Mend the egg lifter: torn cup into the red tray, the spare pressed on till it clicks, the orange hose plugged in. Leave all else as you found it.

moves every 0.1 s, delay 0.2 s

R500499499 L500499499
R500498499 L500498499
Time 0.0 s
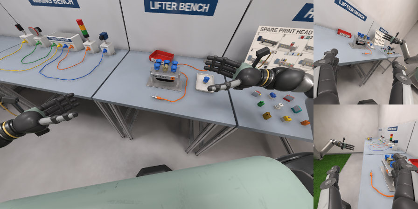C553 R551560331403507522522498597126t500425645i523574647m500574647r477574647e633593248 L421577308580507560558464427126t500576645i523426647m500426647r477426647e383610201

R500495499e500496500 L500495499e500496500
R500491499e500491500 L500491499e500491500
R500487498e500486499 L500487499e500486500
R500483498e500483499 L500483499e500483500
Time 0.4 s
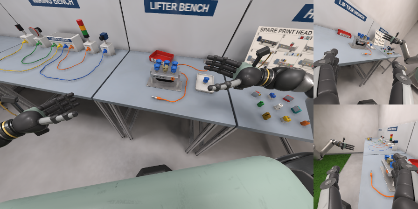C553 R551560331403507522522498597126t500425645i523574647m500574647r477574647e633594248 L421576308580507560558464427126t500576645i523426647m500426647r477426647e383610201

R500479499e500480501 L500479499e500480500
R500476499e500478502 L500476499e499479501
R500473499e501477502 L500473499e499478502
R500475499e501478502 L500476498e499479501
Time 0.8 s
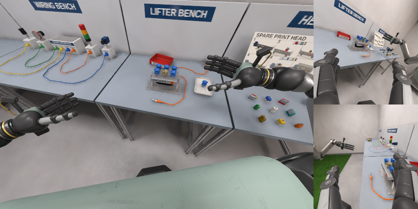C553 R551560331403507522522498597126t500425645i523574647m500574647r477574647e633595248 L421576308580507560558464427126t500576645i523426647m500426647r477426647e383611201

R500478499e500479501 L500478498e500479500
R500480499e500480500 L500480499e500479500
R500479499e500480500 L500480499e500480500
R500478499e500480500 L500479499e500480500
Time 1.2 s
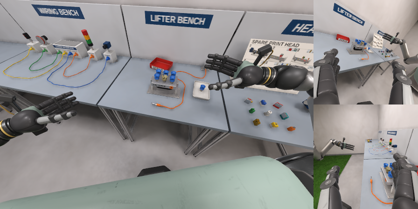C553 R551558331403508522522498597126t500425645i523574647m500574647r477574647e634594249 L421575307580507559558464427126t500576645i523426647m500426647r477426647e382611202

R500479499e500479500 L500479499e500479500
R500479498e500479500 L500479499e500479500
R500480498e500480499 L500480499e500480500
R500479499e500480500 L500478499e500480501
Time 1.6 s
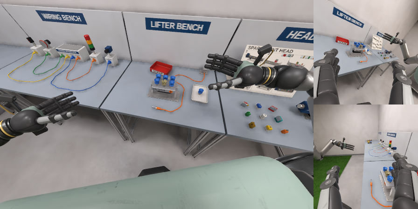C553 R551558331403508522522498597126t500425645i523574647m500574647r477574647e634594249 L421575307580507559558464427126t500576645i523426647m500426647r477426647e382611202

R500479499e500479500 L500479499e500480500
R500477499e500478501 L500478499e500479500
R500479499e500479500 L500480499e500479499
R500479499e500479500 L500479498e500479500
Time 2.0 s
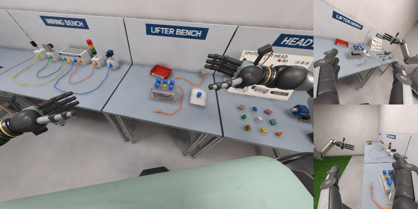C553 R551558331403508522522498597126t500425645i523574647m500574647r477574647e634594249 L421575307580507560558464427126t500576645i523426647m500426647r477426647e382611202

R500480499e500480500 L500480498e500480500
R500479498e500480500 L500479499e500480500
R500479498e500480500 L500479499e500480500
R500479499e500480500 L500479499e500480500
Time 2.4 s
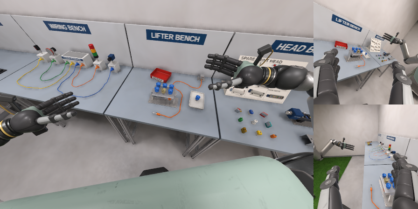C553 R551558331403508522522498597126t500425645i523574647m500574647r477574647e634594249 L421575307580507559558464427126t500576645i523426647m500426647r477426647e382611202

R500480499e500480500 L500480499e500480500
R500478499e500479500 L500478499e500479500
R500479499e500479500 L500478499e500479500
R500479498e500479500 L500479498e500479500
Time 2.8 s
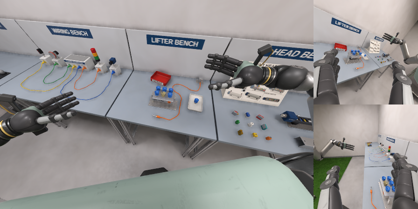C553 R551558331403508522522498597126t500425645i523574647m500574647r477574647e634594249 L421575307580507560558464427126t500576645i523426647m500426647r477426647e382611202

R500480498e500480500 L500480498e500480500
R500479499e500480500 L500480499e500480500
R500480499e500480500 L500481499e501480500
R500484499e499480498 L500484499e502480498
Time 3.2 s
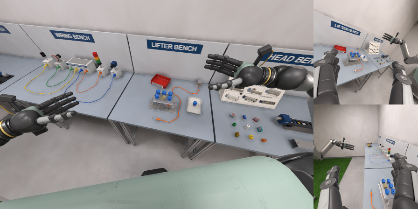C553 R551558331403508522522498597126t500425645i523574647m500574647r477574647e633594249 L421575307580507559558464427126t500576645i523426647m500426647r477426647e382611202

R500488498e499485497 L500488499e502484498
R500493498e500491499 L500492499e501491499
hold
R500498499
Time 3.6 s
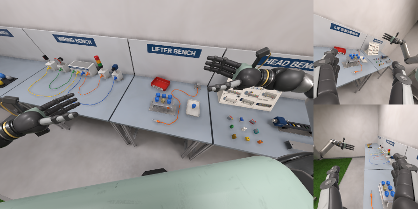C553 R551560331403507522522498597126t500425645i523574647m500574647r477574647e633594248 L421577308580507560558464427126t500576645i523426647m500426647r477426647e383610201

L500499499
hold
hold
B500501499
B502504492
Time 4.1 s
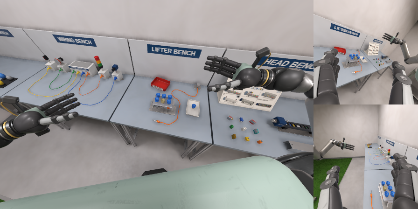C553 R551560331403508522522498597126t500425645i523574647m500574647r477574647e633593248 L421577308580507560558464427126t500576645i523426647m500426647r477426647e383610201

B506510480
B511517466
B514523454
B517528444
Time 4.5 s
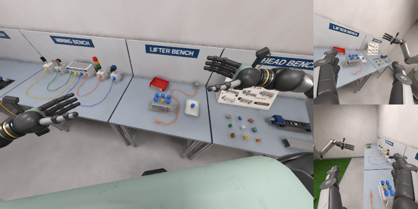C553 R551560331403507522522498597126t500425645i523574647m500574647r477574647e632593249 L421577308580507560558464427126t500576645i523426647m500426647r477426647e382610202

B520532436
B523534430
B523535427
L501499500 B524535426
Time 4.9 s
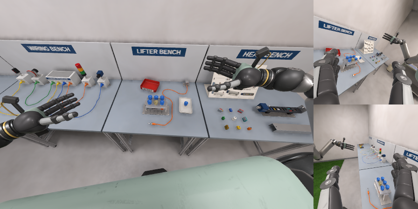C553 R551560331403507522522498597126t500425645i523574647m500574647r477574647e633593249 L421577308580507560558464427126t500576645i523426647m500426647r477426647e383610202

B523534429
B521532433
B518529440
B516525449
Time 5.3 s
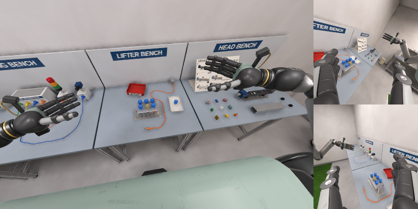C553 R551560331403508522522498597126t500425645i523574647m500574647r477574647e634593248 L422577308580507559558464427126t500576645i523426647m500426647r477426647e383610201

B512519461
B508513473
B503506487
hold
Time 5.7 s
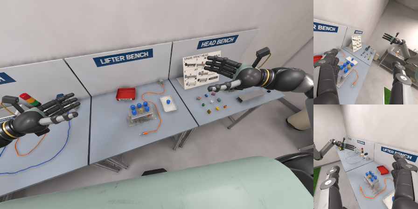C553 R551560331403508522522498597126t500425645i523574647m500574647r477574647e634594248 L422577307580507559557464427126t500576645i523426647m500426647r477426647e384610201

hold
hold
hold
hold
